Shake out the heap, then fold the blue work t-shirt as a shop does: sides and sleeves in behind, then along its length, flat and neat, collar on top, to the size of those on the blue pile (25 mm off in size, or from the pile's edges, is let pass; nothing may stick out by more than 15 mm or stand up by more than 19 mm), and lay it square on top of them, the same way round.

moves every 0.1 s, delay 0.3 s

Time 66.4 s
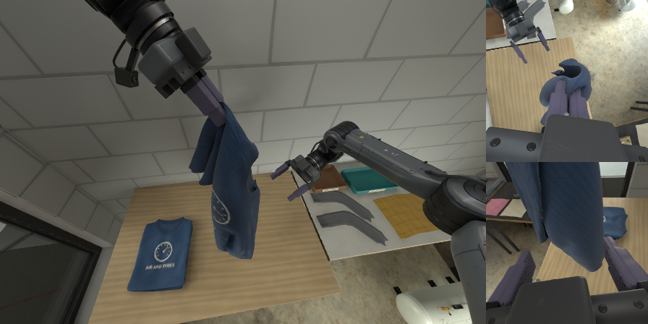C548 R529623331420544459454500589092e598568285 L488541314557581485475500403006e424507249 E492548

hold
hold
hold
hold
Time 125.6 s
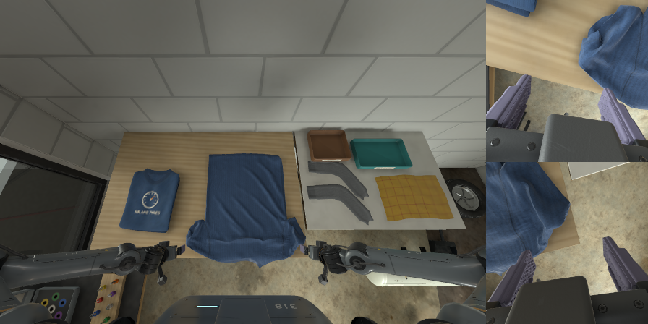C569 R578719227501600503600499494094e634594227 L411719228499600503600501504093e356593228 E500569

hold
hold
hold
B502500500
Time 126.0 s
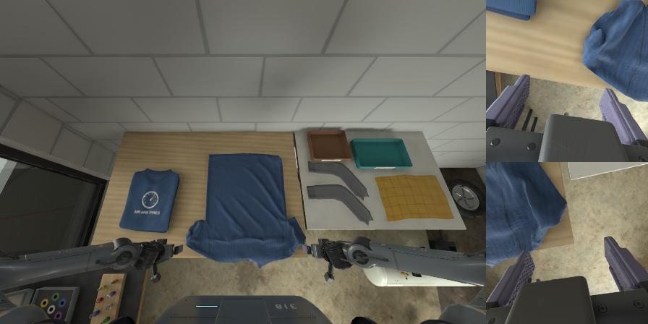C569 R580719227500600500600500499094e634592227 L410719229500600500600500499093e355592228 E500569

B509500500
B520500500
L500500502 B532500500
B543500500
B551500500
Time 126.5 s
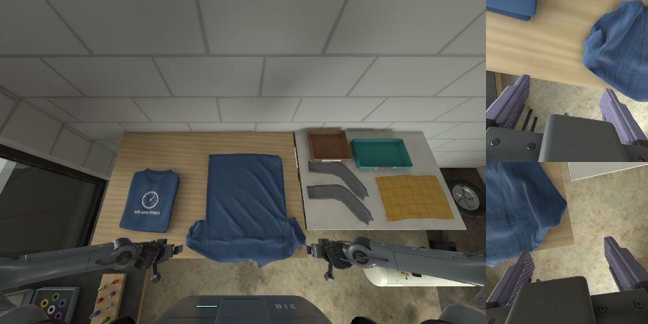C569 R580719227500600500600500499094e634592228 L410719228500600500600500499093e356592230 E500569

B557500500
B562500500
B564500500
B564500500
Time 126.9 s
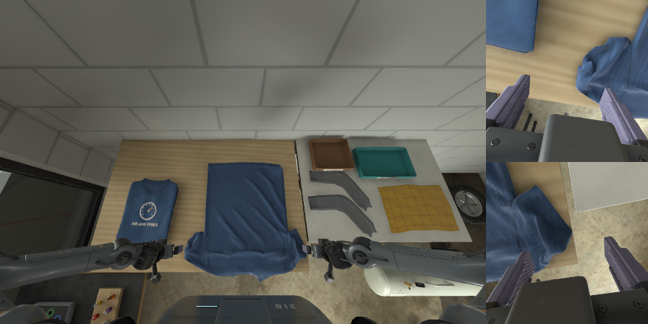C569 R580719227500600500600500499094e634592230 L410719229500600500600500499093e356592231 E500569

B562500500
B558500500
B551500500
B543500500
